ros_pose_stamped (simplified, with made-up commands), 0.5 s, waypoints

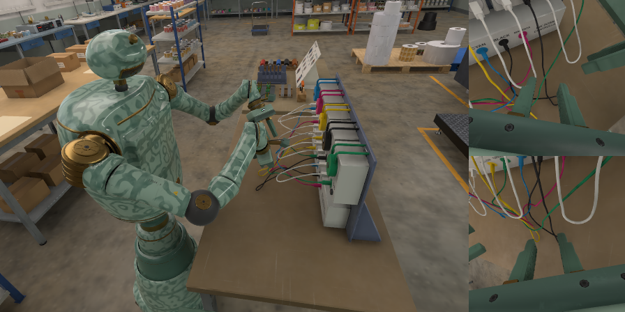R 493 111 1067, 23 49 -84, 27 -86 -43, 32. L 489 227 1105, 48 -44 -76, -65 -76 3, 32. Base. Camera 529 -701 1674, -17 79 -58, 98 17 -5
right_pose: {position: {x: 0.4927, y: 0.1111, z: 1.0665}, orientation: {x: -0.953, y: -0.102, z: -0.148, w: 0.243}}
right_gripper: {position: 0.0318}
left_pose: {position: {x: 0.4890, y: 0.2272, z: 1.1055}, orientation: {x: 0.881, y: -0.324, z: 0.319, w: 0.132}}
left_gripper: {position: 0.0319}
base: {forward: 0.0000, left: 0.0000, turn_left: 0.000}

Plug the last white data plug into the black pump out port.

right_pose: {position: {x: 0.4988, y: -0.0558, z: 1.0432}, orientation: {x: -0.904, y: -0.022, z: -0.225, w: 0.363}}
left_pose: {position: {x: 0.4890, y: 0.2271, z: 1.1056}, orientation: {x: 0.881, y: -0.324, z: 0.319, w: 0.131}}
base: {forward: 0.0003, left: 0.0000, turn_left: 0.000}
